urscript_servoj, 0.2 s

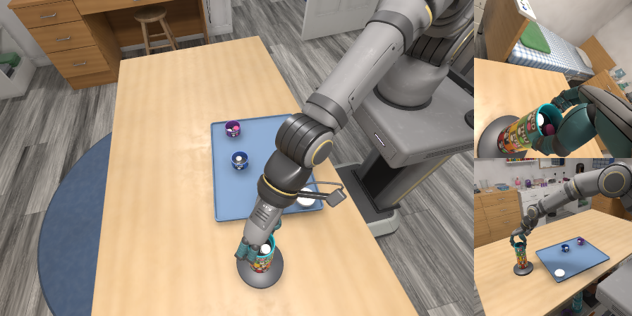R joints -29 42 0 80 11 21 -13, 552 313 154, 0 0 -100, 83 56 1, 44, tips 13 11 104, 21 68 105, 5 67 105. Torso joints 551. Base. Camera 597 437 606, -8 -58 -81, -97 23 -6
servoj([-0.5048, 0.7302, -0.0016, 1.4031, 0.1834, 0.3667, -0.2321])
rq_move(115)
set_thumb([0.013, 0.011, 0.104])
set_index([0.021, 0.068, 0.105])
set_middle([0.005, 0.067, 0.105])
set_torso([0.551])
set_base([0.000, 0.000, 0.0000])

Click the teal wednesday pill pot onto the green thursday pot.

servoj([-0.5031, 0.7250, -0.0007, 1.4074, 0.1842, 0.3681, -0.2338])
rq_move(159)
set_thumb([0.013, 0.025, 0.102])
set_index([0.019, 0.062, 0.105])
set_middle([0.005, 0.060, 0.104])
set_base([0.000, 0.000, 0.0001])
